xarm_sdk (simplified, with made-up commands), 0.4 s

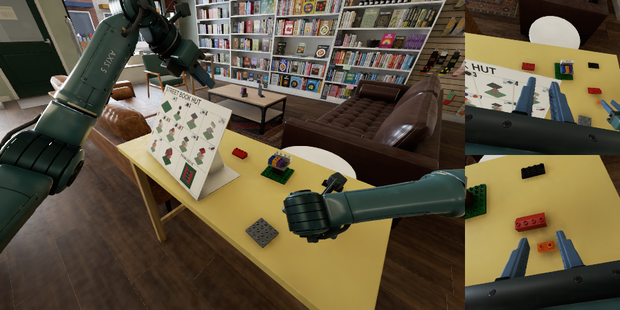R 443 -202 59, 56 -43 -70, -61 -80 0, 43. L 640 84 341, 50 -50 -71, -72 -70 -1, 22. Base. Camera 118 2 454, 84 2 -55, 3 -100 0
right.set_servo_cartesian([443.1, -201.7, 59.1, 179.7, -45.2, -37.1])
right.set_gripper_position(329)
left.set_servo_cartesian([640.3, 84.5, 341.4, -179.2, -45.1, -46.3])
left.set_gripper_position(172)
base.move(0.0, 0.0, 0.0)

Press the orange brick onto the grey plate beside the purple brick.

right.set_servo_cartesian([443.7, -201.7, 32.1, 179.7, -45.2, -36.5])
right.set_gripper_position(382)
left.set_servo_cartesian([640.4, 84.6, 341.3, -179.2, -45.1, -46.3])
